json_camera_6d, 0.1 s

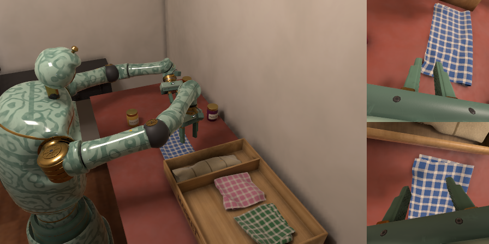R 23 65 1277, 0 90 44, -74 30 -61, 62. L -34 -82 1481, 24 94 -23, -94 16 -31, 22. Base. Camera 906, -1 -80 -60
{"right": {"position": [0.023, 0.065, 1.277], "rotation": [0.678, 0.323, -0.660, -0.735, 0.295, -0.610], "gripper": 0.062}, "left": {"position": [-0.034, -0.082, 1.481], "rotation": [0.258, -0.287, -0.922, -0.936, 0.163, -0.312], "gripper": 0.022}, "base": [0.000, 0.000, 0.000]}

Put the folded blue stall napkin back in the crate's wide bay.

{"right": {"position": [0.007, 0.058, 1.283], "rotation": [0.774, 0.295, -0.560, -0.633, 0.361, -0.684], "gripper": 0.062}, "left": {"position": [-0.034, -0.082, 1.481], "rotation": [0.258, -0.287, -0.923, -0.936, 0.163, -0.313], "gripper": 0.022}, "base": [0.000, 0.000, 0.000]}
